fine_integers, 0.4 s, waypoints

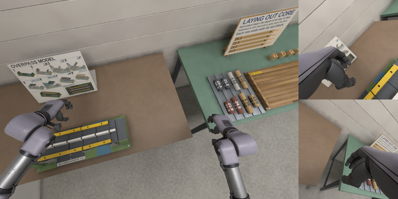R 349 -330 208, 1 0 -100, 100 0 1, 30, tips 15 24 124, 22 69 125, 5 70 125, -11 40 66, -27 38 59. L 399 401 283, 0 0 -100, -100 0 0, 40, tips 15 -19 124, 23 -74 125, 5 -74 125, -11 -40 66, -27 -38 59. Base. Head 0 69. Camera 216 0 935, 36 0 -93, 0 -100 0
34875,-33003,20815,22137,22223,60,2999,1533,2440,12407,2247,6921,12524,500,6958,12529,-1129,3992,6580,-2707,3769,5899,39925,40099,28254,-22227,22201,-33,3983,1515,-1930,12404,2297,-7449,12528,500,-7376,12476,-1128,-3988,6615,-2714,-3802,5889,0,0,0,-15,12000

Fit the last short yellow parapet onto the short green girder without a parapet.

done
